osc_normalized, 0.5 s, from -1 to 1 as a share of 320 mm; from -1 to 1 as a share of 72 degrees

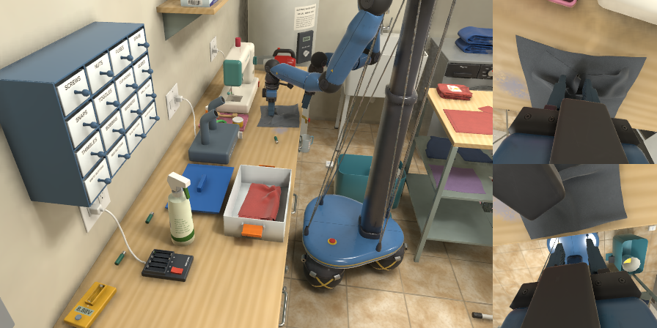R 294 -74 73, 21 1 -98, 5 -100 0, 43. L 454 -44 33, -1 0 -100, 6 -100 0, 34. Base. Camera 252 1697 884, 15 -82 -55, -98 -18 0

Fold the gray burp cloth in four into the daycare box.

[0.000, 0.000, 0.000, 0.000, 0.000, 0.000, 0.08, 0.114, -0.022, 0.096, 0.000, 0.000, 0.000, 0.06, 0.000, 0.000, 0.000]
